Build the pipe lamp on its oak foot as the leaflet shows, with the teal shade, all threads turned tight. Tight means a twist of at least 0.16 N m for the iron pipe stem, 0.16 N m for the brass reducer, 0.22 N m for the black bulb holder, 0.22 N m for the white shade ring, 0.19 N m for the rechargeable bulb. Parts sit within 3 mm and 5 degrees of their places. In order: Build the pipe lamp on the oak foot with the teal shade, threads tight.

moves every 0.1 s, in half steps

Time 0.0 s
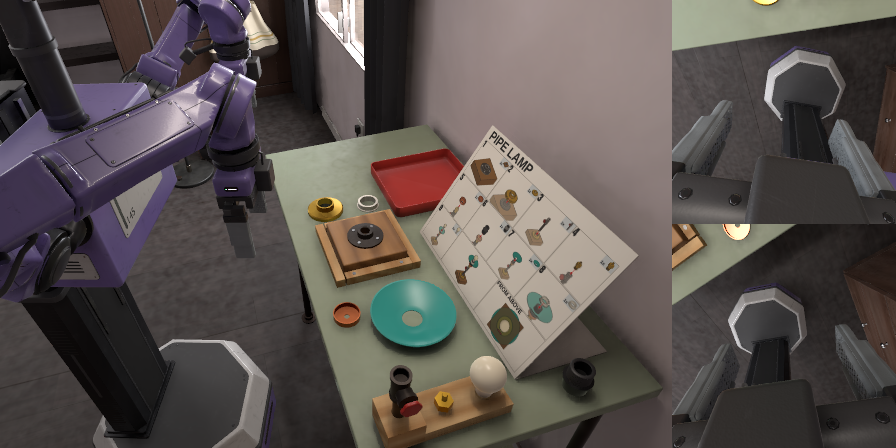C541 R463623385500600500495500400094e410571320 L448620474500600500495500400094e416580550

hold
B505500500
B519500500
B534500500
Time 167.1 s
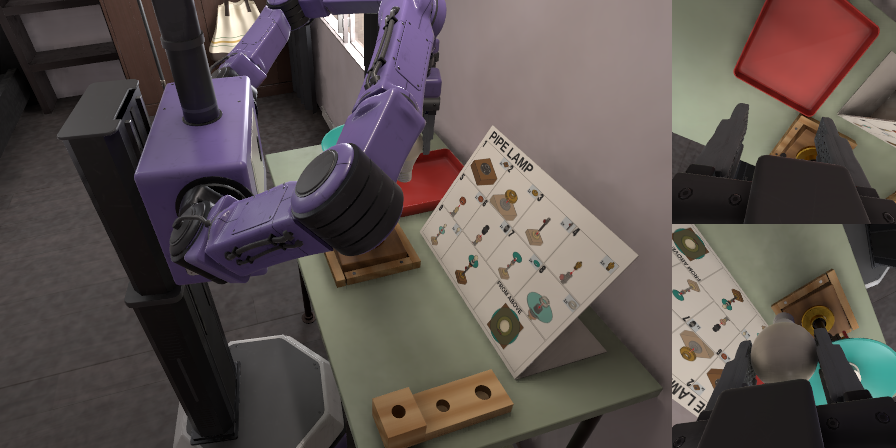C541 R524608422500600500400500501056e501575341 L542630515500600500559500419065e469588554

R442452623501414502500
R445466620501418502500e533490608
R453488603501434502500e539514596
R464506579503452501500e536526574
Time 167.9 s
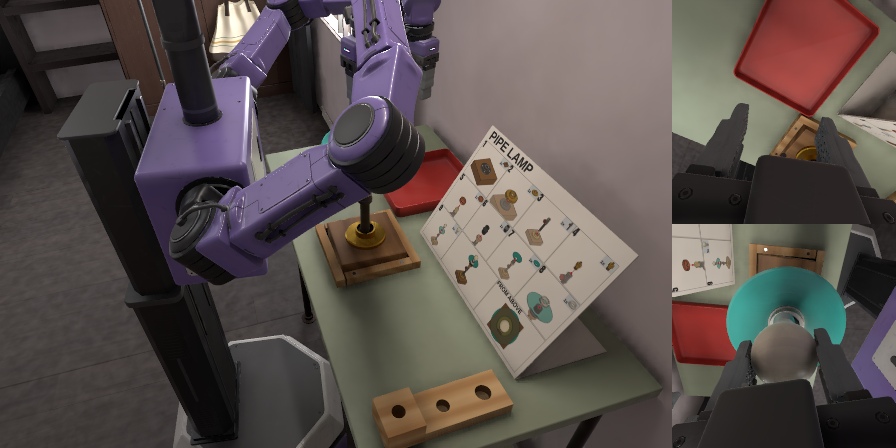C541 R513604446500600500415500447056e510575367 L542630515500600500559500419065e469588554

hold
R491502515
R483508527499500498500
R480514530
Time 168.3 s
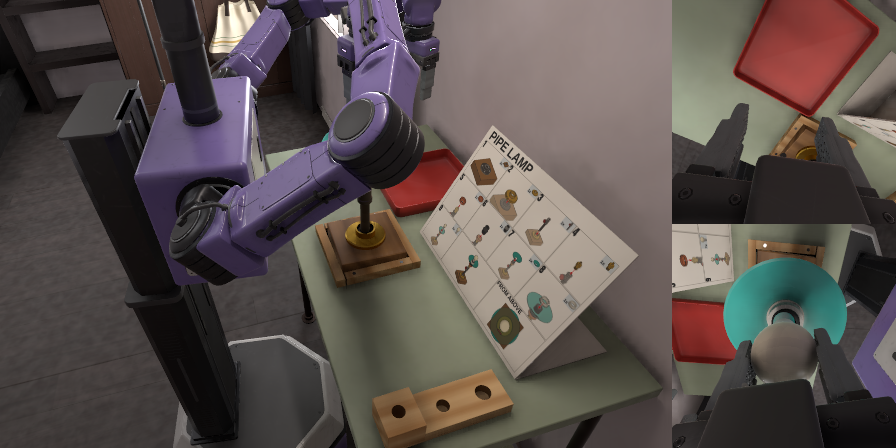C541 R511605449500600500415500448056e510575369 L542630515500600500559500419065e469588554

R484520524
R490524513
R497526503
R500526500
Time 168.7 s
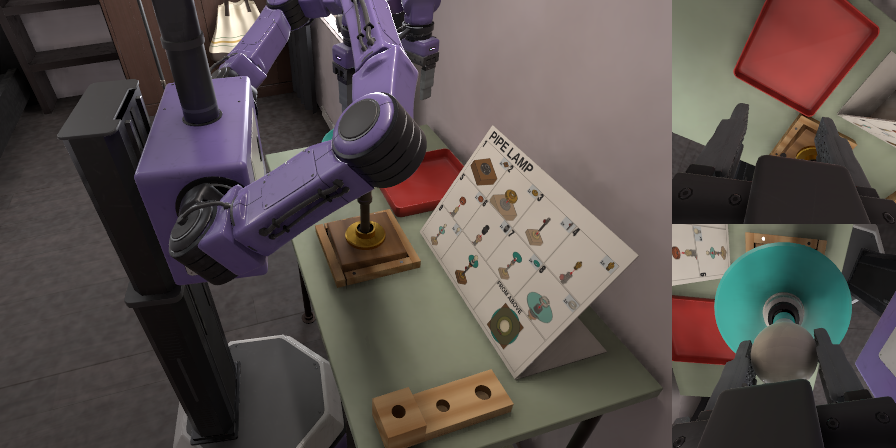C541 R509610452500600500415500448056e511576371 L542630515500600500559500419065e469588554

R500524500
hold
R500506500
hold
hold
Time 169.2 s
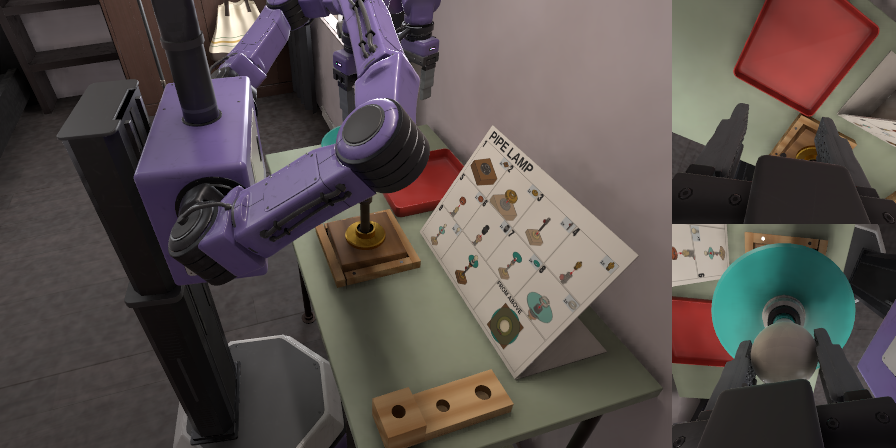C541 R509612452500600500415500448056e512578371 L542630515500600500559500419065e469588554

R500504500500546500500
R500504500500594500500
R500504500500624500500e460448489
R500504500500628500500
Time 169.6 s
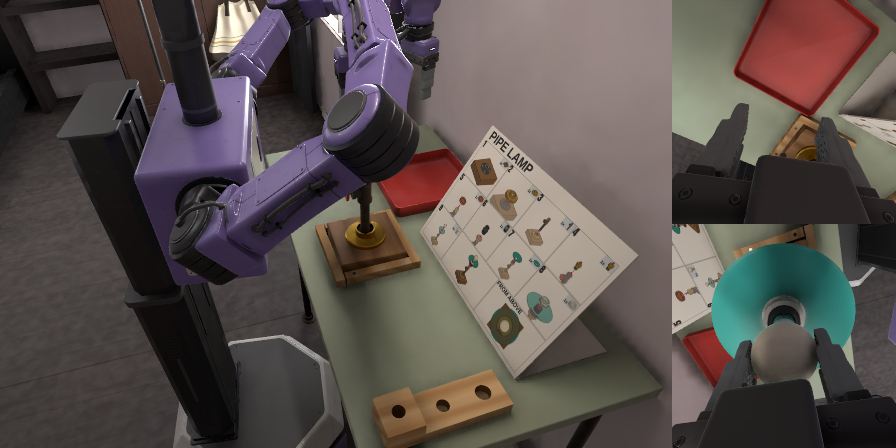C541 R509612452500600500400500493056e508572369 L542630515500600500559500419065e469588554

R500504500500628500500
R500504500498630501500
R499504498498630501500
R499504498498630501500e442454507
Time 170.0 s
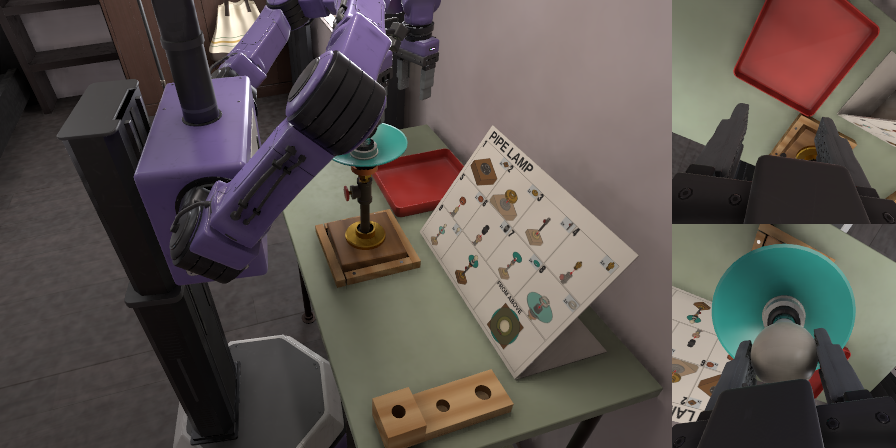C541 R509612452500600500429500571056e497561369 L542630515500600500559500419065e469588554

R499504498500630500500
R500504500500630500500
R500502500497628499500e444466517
R499502498497628499500e468482512
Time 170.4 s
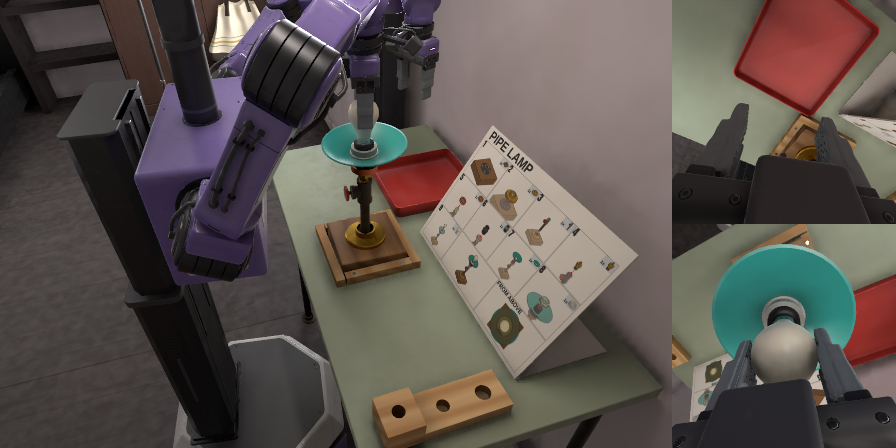C541 R509612452499600500506500600056e486554371 L542630515500600500559500419065e469588554

R499502498498630501500e488494503
R499502498498628501500e493496503
R499502498498628501500e495496504
R497502499498628501500e498498501
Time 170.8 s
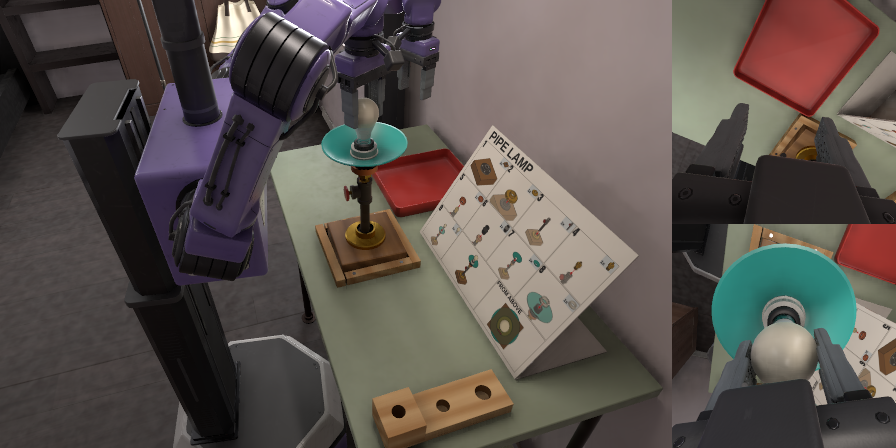C541 R509612452500600500580500561056e484553372 L542630515500600500559500419065e469588554

R497502499498628501500e504502498
R499502498499628503500e506502498
R499502498501628502500e506502498
R498502501501628502500e498500501
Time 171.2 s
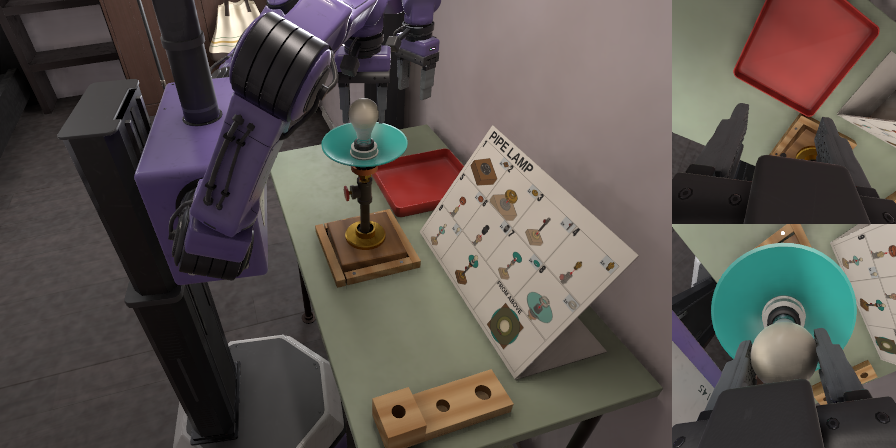C541 R509613452500600500598500480056e484553371 L542630515500600500559500419065e469588554

R498502501501628502500e496500502
R498502501501628502500e500500500
R498502501501628502500e504500498
R498502501501628502500e504502498
